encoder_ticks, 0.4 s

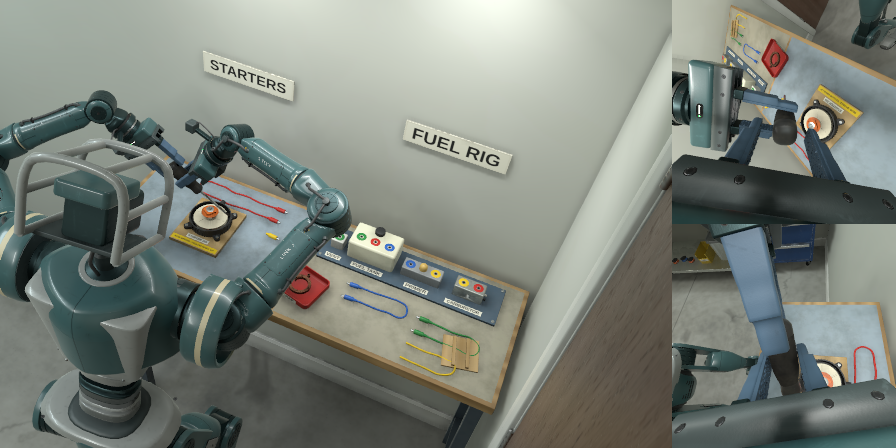R joints 111 25 -98 94 -45 56 138, 431 61 233, -11 65 -75, 98 18 2, 33. L joints 92 54 -67 112 116 -69 -109, 426 91 265, 12 -70 -70, -12 69 -71, 55. Torso joints 386. Base. Camera -611 -584 1387, 66 16 -73, 32 -94 9
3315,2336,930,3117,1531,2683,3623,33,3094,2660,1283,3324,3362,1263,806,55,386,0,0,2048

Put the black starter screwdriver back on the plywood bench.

3318,2336,932,3116,1533,2687,3624,0,3153,2774,1320,3253,3494,1130,689,55,383,0,0,2048
